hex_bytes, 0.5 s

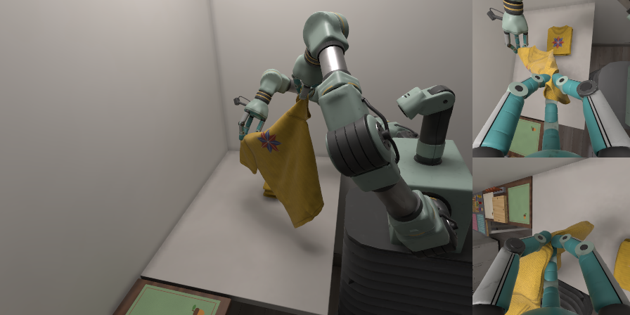R -23 530 1116, -51 74 -44, 59 68 44, 0, tips 0 -8 148, 2 7 146, -8 4 147. L 163 301 904, -8 75 65, 98 -7 20, 0, tips 0 8 148, 6 -5 148, -7 -4 149. Base. Camera 871, -5 48 88, 100 10 0

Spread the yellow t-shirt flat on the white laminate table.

9A36CD7386F0A2550BAE180080080080D80280C80080080081B96298D88971D698A6E800800800800800800800800800800800800
